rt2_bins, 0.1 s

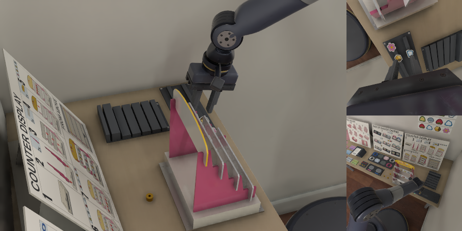R 578 -151 65, 18 -4 -98, 98 6 18, 32. Base. Camera 827 705 788, -15 -75 -65, -98 18 3

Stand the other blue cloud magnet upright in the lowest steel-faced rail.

0 135 127 124 130 138 133 179 128 128 128
